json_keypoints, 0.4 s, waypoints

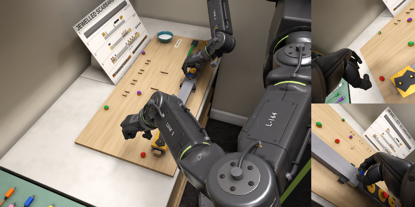R 373 -103 77, 5 0 -100, 100 2 5, 10, tips 13 27 104, 20 47 105, 6 52 105, -8 35 47, -18 34 43. L 432 298 128, 0 0 -100, -100 0 0, 22, tips 14 -15 90, 13 -64 91, 5 -36 62, -8 -34 55, -17 -33 50. Base. Camera 190 703 744, 28 -64 -71, -93 -37 -3
{"right": {"points": [366.6, -103.3, 196.6, 358.0, -103.1, 76.0, 387.7, -102.6, 77.5], "thumb": [12.7, 27.3, 103.8], "index": [20.4, 47.3, 105.2], "middle": [5.6, 51.9, 104.9], "ring": [-8.0, 35.2, 47.4], "little": [-18.2, 34.5, 42.8]}, "left": {"points": [431.6, 298.6, 248.0, 410.4, 298.2, 128.0, 452.6, 298.1, 128.0], "thumb": [13.7, -15.3, 90.4], "index": [13.4, -63.7, 91.2], "middle": [5.4, -36.5, 62.2], "ring": [-8.0, -34.0, 55.1], "little": [-17.5, -33.2, 49.7]}, "base": [0.0, 0.0, 0.000]}

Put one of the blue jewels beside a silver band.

{"right": {"points": [366.4, -103.6, 185.6, 363.6, -102.6, 65.2, 383.6, -102.3, 66.4], "thumb": [13.6, 40.7, 99.1], "index": [18.3, 41.0, 102.5], "middle": [5.2, 43.9, 101.4], "ring": [-8.3, 33.6, 48.8], "little": [-17.7, 33.7, 43.5]}, "left": {"points": [431.6, 298.8, 248.2, 410.4, 298.4, 128.2, 452.6, 298.3, 128.2], "thumb": [13.2, -14.9, 90.3], "index": [13.6, -63.5, 92.0], "middle": [5.4, -36.5, 62.4], "little": [-17.8, -33.7, 49.2]}, "base": [0.0, 0.1, 0.000]}
